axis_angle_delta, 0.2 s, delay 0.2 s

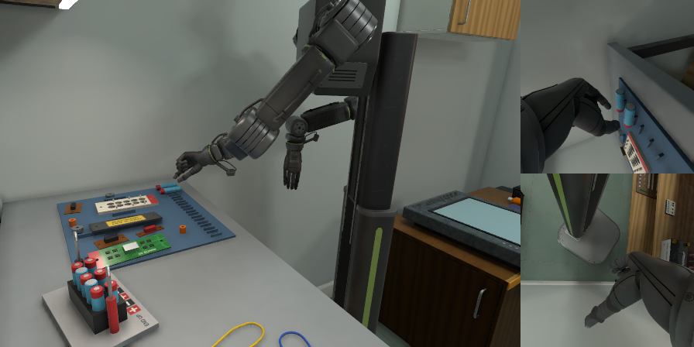R 87 -250 864, -5 -60 -80, 10 79 -60, 81, tips 13 -10 103, 18 89 104, 3 90 105, -11 90 102, -24 88 86. L 494 -70 913, 71 41 -57, -50 87 0, 13, tips 13 -21 105, 13 -58 106, 6 -36 62, -8 -34 55, -18 -32 50. Base. Camera 298 1018 1285, -6 -95 -31, -100 5 3

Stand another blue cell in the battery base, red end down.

right position: 0.0 0.0 0.0; rotation: -0.70 -0.71 -0.01 0.1; thumb: 0.0 0.0 0.0
left position: 0.0 0.1 -2.1; rotation: -0.13 0.36 -0.92 0.3; gripper: 1.6; thumb: 0.0 0.2 0.0; index: 0.0 -0.2 0.0; middle: 0.0 0.0 -0.1; little: 0.0 0.0 0.0
base: 0.0 0.0 0.0
